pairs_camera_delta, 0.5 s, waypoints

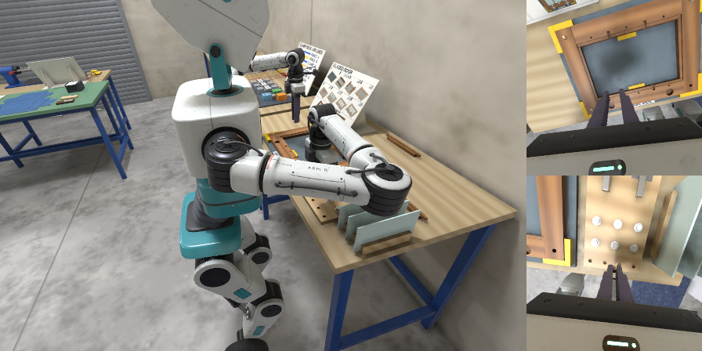R 184 45 876, 7 81 58, 27 54 -80, 8. L 148 -259 1193, 8 81 58, 18 56 -81, 24. Base. Camera 629, -7 -81 -58

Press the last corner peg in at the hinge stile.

R: position x=-34 y=-92 z=+110 rotation rx=+0.4 ry=+0.0 rz=-0.1 grip=-8 | L: position x=+0 y=+0 z=+0 rotation rx=-0.1 ry=+0.0 rz=+0.0 | base forward=+0 left=+0 turn_left=+0.0
